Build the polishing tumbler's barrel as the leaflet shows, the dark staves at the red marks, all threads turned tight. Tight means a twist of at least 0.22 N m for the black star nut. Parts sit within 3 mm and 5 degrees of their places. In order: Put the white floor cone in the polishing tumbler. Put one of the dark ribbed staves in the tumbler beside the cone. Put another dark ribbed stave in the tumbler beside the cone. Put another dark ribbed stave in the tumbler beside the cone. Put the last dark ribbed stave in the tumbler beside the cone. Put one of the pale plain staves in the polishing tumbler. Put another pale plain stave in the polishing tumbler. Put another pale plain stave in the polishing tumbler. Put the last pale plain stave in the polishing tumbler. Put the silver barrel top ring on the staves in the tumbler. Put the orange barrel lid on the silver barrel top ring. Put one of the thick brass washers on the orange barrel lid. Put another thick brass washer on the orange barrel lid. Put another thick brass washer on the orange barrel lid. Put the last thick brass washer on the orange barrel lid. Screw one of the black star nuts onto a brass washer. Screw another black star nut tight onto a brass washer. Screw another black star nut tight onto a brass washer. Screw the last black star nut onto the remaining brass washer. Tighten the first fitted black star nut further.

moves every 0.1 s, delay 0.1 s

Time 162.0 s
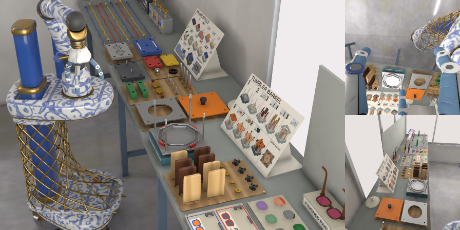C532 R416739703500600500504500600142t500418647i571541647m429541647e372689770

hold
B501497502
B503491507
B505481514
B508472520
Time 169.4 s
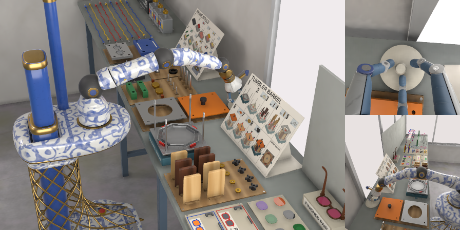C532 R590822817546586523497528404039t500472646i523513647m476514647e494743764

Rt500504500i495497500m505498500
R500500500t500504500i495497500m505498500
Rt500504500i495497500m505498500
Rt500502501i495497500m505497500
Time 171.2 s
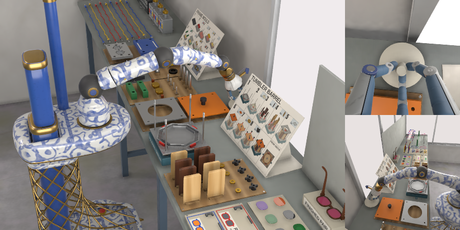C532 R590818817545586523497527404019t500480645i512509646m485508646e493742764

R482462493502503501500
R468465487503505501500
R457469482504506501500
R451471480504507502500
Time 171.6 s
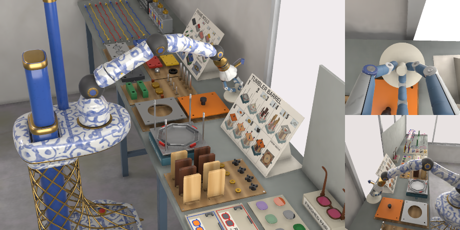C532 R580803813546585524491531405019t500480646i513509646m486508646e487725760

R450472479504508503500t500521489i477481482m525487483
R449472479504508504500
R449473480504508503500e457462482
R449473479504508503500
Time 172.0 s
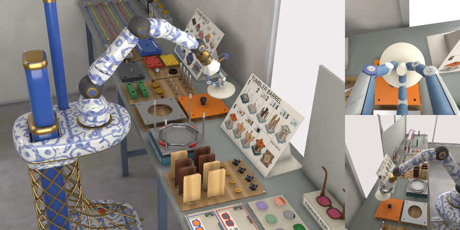C532 R558791803547585524479537409019t500480646i513509646m486508646e469701753

R449472480504507503500
R449472480504507503500
R449473479503507504500i477480482
R449473480503507504500
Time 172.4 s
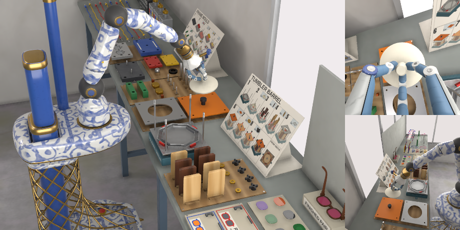C532 R536779793547585524468542415019t500480646i513508646m486508646e447687745

R450473480504508503500
R449473480504508503500
R450473480504507503500
R452473481504507503500
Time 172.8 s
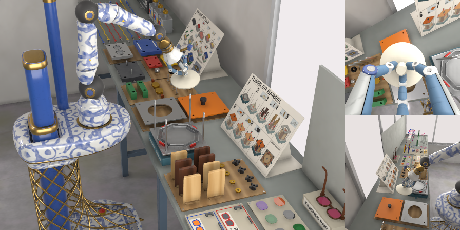C532 R514767783546585523457545422018t500480646i513508646m486508646e419682741

R457476483503506503500
R466481486502505502500
R477487491502504502500
R486492495i477480481
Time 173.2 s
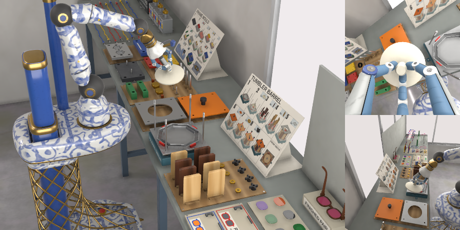C532 R497758775547585523449548429018t500480646i513508646m487508646e393685739

R494495498
hold
hold
R500499499
hold
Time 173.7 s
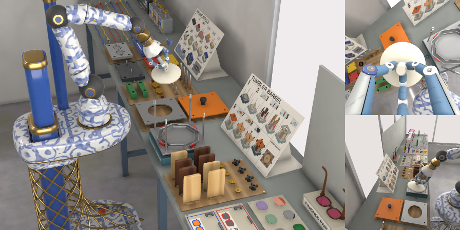C532 R494757774546586523448547429018t500480646i514508646m487508646e389686739

hold
Ri478479482m523486484
hold
hold
B500495500
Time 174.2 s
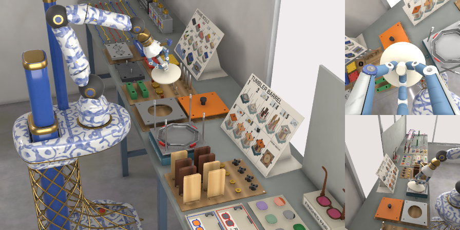C532 R494757774546586523448547429018t500480646i514507646m487508646e389686739

B500485500
B500475501
B501466501
B501459501
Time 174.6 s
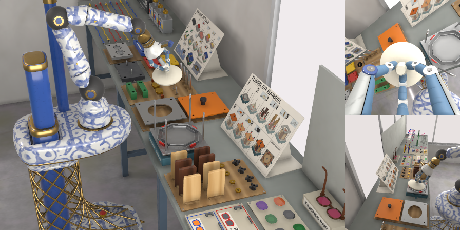C532 R496757769546586523448547429018t500479646i514507646m487508645e391686733

R500499500 B501453501
B500450501
B500450500
B501451500
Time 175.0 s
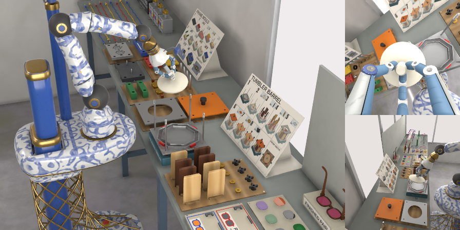C532 R503757750546586523448547429018t500479646i514507646m487508645e398686715

B501455501
Ri477480481m522486484 B501460501
B500467501
B500475501
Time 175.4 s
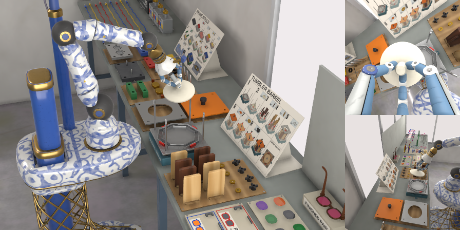C532 R510757731545586524448547429018t500479646i514507646m487508645e405686695

B500485500
R500499501500501500500t500522488m521487485
hold
hold
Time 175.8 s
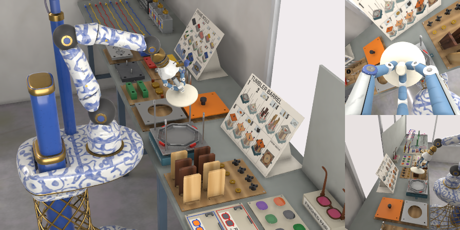C532 R513757724545586524448547429018t500479646i514507646m487508645e407686689

hold
R500503499500498500500
R500507500499494501500
R501514499498489502500
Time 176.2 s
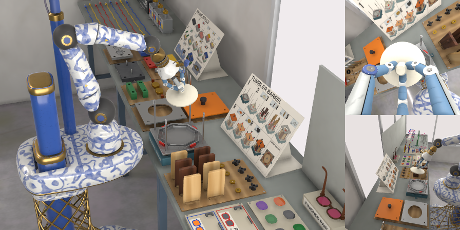C532 R513757724545586524448547428018t500479646i514507646m487508645e408686689

R502521498498485502500
R503529497498479503500
R503536497499473503500
R504543497500468502500
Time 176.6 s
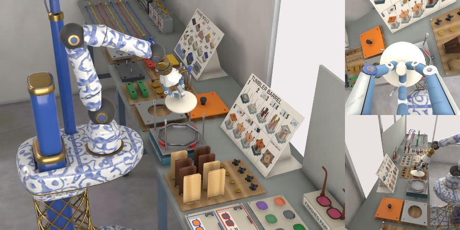C532 R513767724536588530465543417018t500479646i514507646m487508645e417684686

R504547497501465500500m520487486
R504544497503466499500
R503540497504470498500
R502533497503478497500
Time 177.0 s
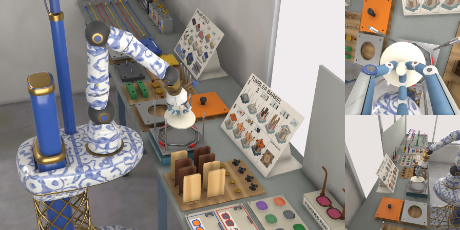C532 R514787724515588545509544411018t500479646i514507646m487508645e441682688

R501528498502485498500
R500521499502492499500
R500513499
R499505499
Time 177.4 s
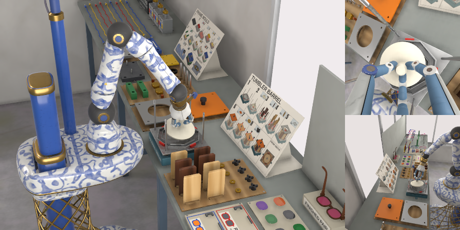C532 R515800723505586552531548418018t500479646i514507646m487508645e459685692

hold
R500499500
hold
R500500500
hold
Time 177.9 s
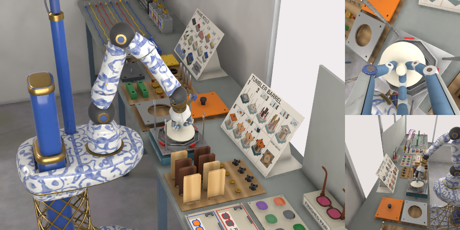C532 R515801723505586551531548418018t500479646i514507646m487508645e459685692

R500499500i478479481m519487487
hold
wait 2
R499500500498499499500
R498500500496500497500
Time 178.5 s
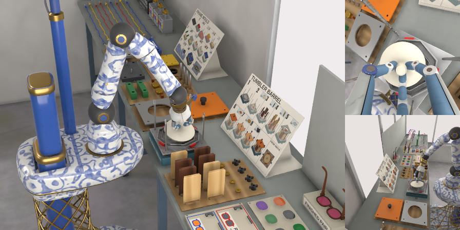C532 R515801723505586551531547417018t500479646i514507646m487508645e459685692

R496500501493500495500
R494501502491500493500
R494501502491500492500
R494501502491500493500
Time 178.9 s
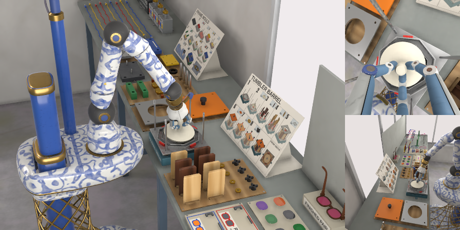C532 R513802723513590541535535413018t500479646i514507646m487508645e454684692

R495501502493500495500
R497500501495500496500
hold
R499499500m518487488
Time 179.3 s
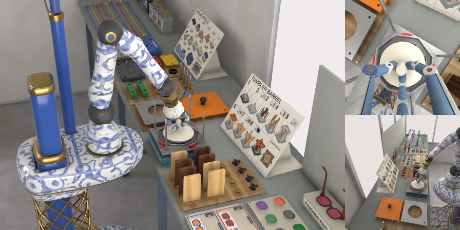C532 R512803723521592533537524410018t500479646i514507646m487508645e448683692

R499500500500500500500
hold
hold
R500503500
R500507500499500499500
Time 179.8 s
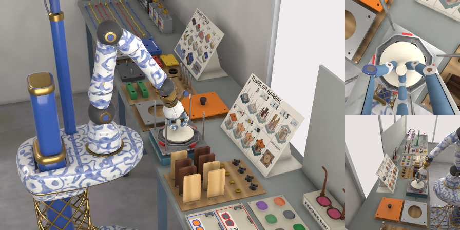C532 R511803724521592533537523410018t500479646i514507646m487508646e448683691

R500508500
R500507500
R500504499
R500501500
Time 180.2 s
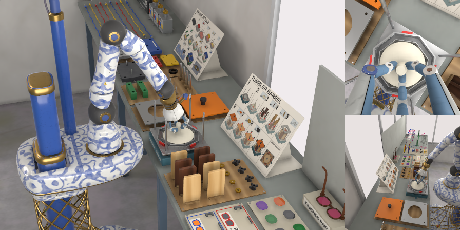C532 R511807724521592532537522410018t500479646i514507646m486507646e451683693

R500500500t501523487i478479481
hold
Rt501523487m517488489
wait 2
R500500500t500512495i487489492m509494495
Rt500500501i499500500m501500500
Rt500499500i501500500m499500500
Rt500499500i501500500m499501500
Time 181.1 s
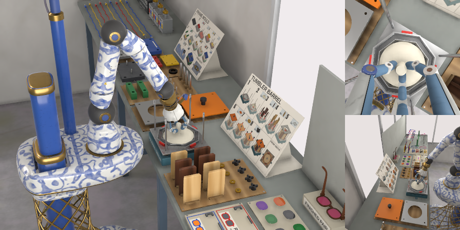C532 R511807723522592532537522410021t500478647i515508647m486508646e451683693

Rt500499499i502500499m498501499
Rt500498499i502501499m498501499
Rt500493500i509505500m492505501
R500500500t500493500i508505500m492505501
Rt500496501
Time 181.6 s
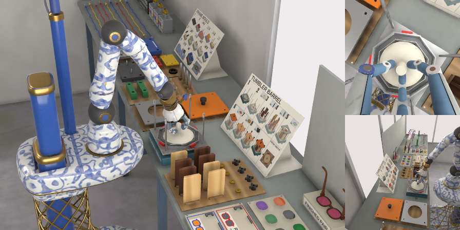C532 R511807724521592532537522410032t500472646i520511646m481511646e451683693

Rt500501500
hold
Rt500502500
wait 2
R500493500
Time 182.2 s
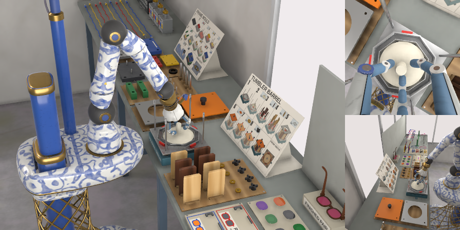C532 R511807724521592532537522410039t500472646i524513646m476514646e451683693

R500485500t500505498i494497498m507496498
R500473499500497500500t500502500i499500500m501499500
R502465496498492499500t500503499i496498499m504498499
R506470488493479495500t500509497i490494496m510494496
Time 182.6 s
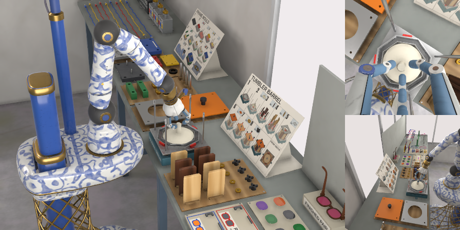C532 R512798723521592532541522411033t500475646i522512645m479512646e445682690

R510480482488466492500t500500501i500500501m501500500
R513489479486459491500t500504499i495497498m506497498
R513495478486457491500t500495502i505503503m494504503
R512498478487456492500
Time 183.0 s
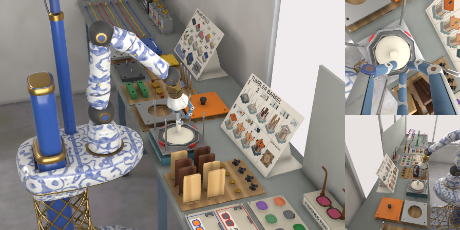C532 R516790715517595526582501443023t500479645i517510644m484509644e441682688

R513498478488455493500
R513499478488455494500
R513499478489455494500
R512498478489454495500
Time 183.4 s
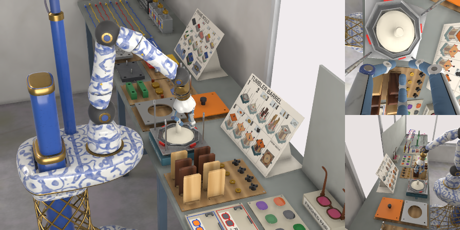C532 R522790705512597519599486509033t500475646i521512646m479512647e447682689

R512498479490454496500
R512498479491454497500
R512498478491454498500
R513498478491454498500
